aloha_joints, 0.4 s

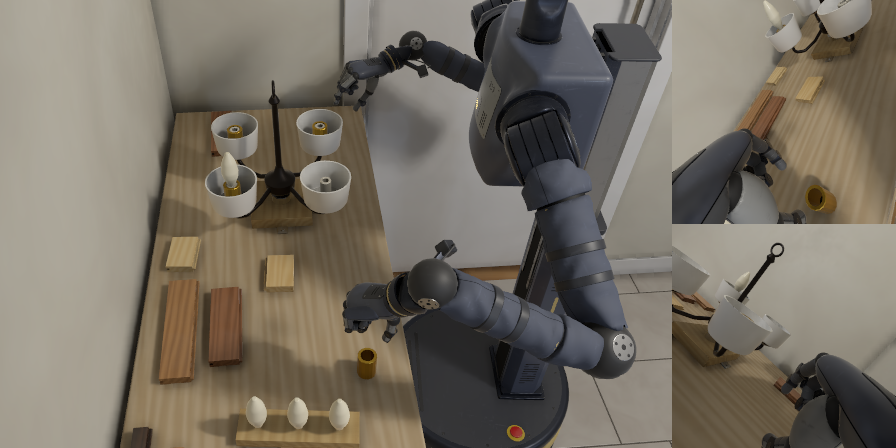R joints -29 24 35 131 79 -55 -40, 393 -324 962, 47 24 -85, 76 38 53, 32, tips 15 14 124, 15 79 126, 6 44 74, -10 40 66, -21 39 60. L joints -28 47 43 129 76 -82 -20, 345 395 976, 0 -1 -100, -87 49 0, 32, tips 15 -14 124, 15 -79 125, 6 -44 74, -10 -40 66, -21 -39 59. Torso joints 738. Base. Camera 390 1093 1894, 2 -72 -69, -100 -3 0
[-0.493, 0.813, 0.744, 2.255, 1.334, -1.437, -0.356, 0.33, 0.015, -0.014, 0.124, 0.015, -0.079, 0.125, 0.006, -0.044, 0.074, -0.010, -0.040, 0.066, -0.021, -0.039, 0.059, -0.507, 0.413, 0.614, 2.283, 1.371, -0.961, -0.705, 0.33, 0.015, 0.014, 0.124, 0.015, 0.079, 0.126, 0.006, 0.044, 0.074, -0.010, 0.040, 0.066, -0.021, 0.039, 0.060, 0.738, 0.000, 0.000, 0.000]

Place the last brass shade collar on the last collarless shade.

[-0.528, 0.732, 0.651, 2.215, 1.228, -1.335, -0.437, 0.33, 0.015, -0.015, 0.124, 0.015, -0.079, 0.125, 0.006, -0.044, 0.074, -0.010, -0.041, 0.065, -0.021, -0.039, 0.059, -0.506, 0.413, 0.614, 2.283, 1.371, -0.961, -0.705, 0.33, 0.015, 0.014, 0.124, 0.015, 0.079, 0.125, 0.006, 0.044, 0.075, -0.010, 0.040, 0.066, -0.021, 0.040, 0.060, 0.738, 0.000, 0.000, 0.000]
